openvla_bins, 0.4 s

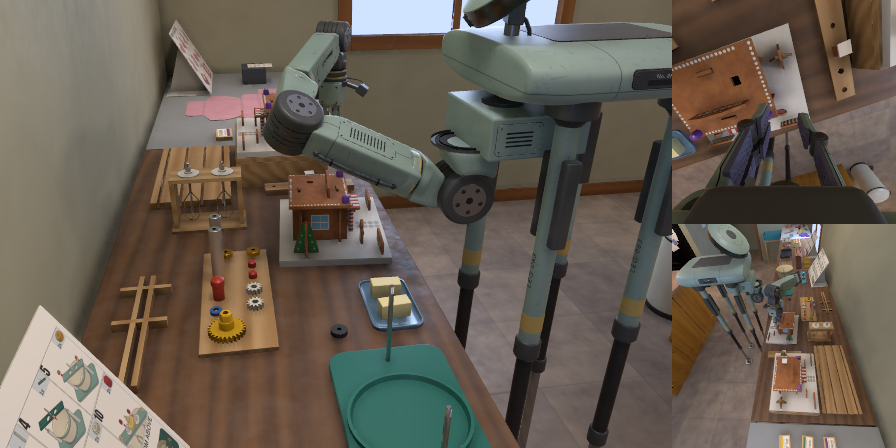R -7 -212 1492, 0 89 45, 21 -44 87, 36. Base. Camera 678, 1 -89 -45

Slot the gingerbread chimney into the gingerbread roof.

115 119 155 127 181 156 85 128 128 128
